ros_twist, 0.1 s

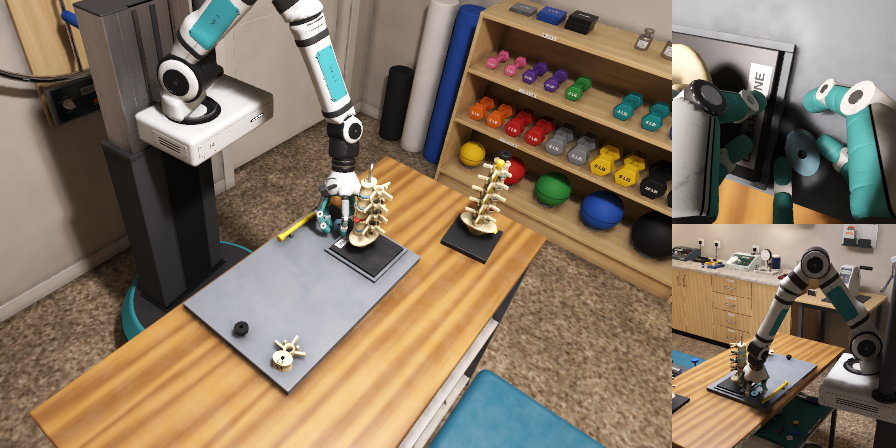R 514 43 49, 26 -32 -91, -57 71 -41, 59, tips 0 -37 146, 37 -11 146, 23 30 146, -23 29 146, -36 -12 146. Base. Camera 943 -790 921, -35 65 -68, 84 54 8

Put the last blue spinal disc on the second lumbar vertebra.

twist: {linear: {x: 0.008, y: 0.002, z: 0.009}, angular: {x: 0.00, y: 0.00, z: 0.00}}
gripper: {position: 0.055}
thumb: {thumb_x: 0.000, thumb_y: -0.035, thumb_z: 0.028}
index: {index_x: 0.042, index_y: -0.017, index_z: 0.018}
middle: {middle_x: 0.016, middle_y: 0.035, middle_z: 0.021}
ring: {ring_x: -0.040, ring_y: 0.058, ring_z: 0.019}
little: {little_x: -0.042, little_y: -0.018, little_z: 0.019}
cmd_vel: {linear: {x: 0.000, y: 0.000}, angular: {z: 0.00}}
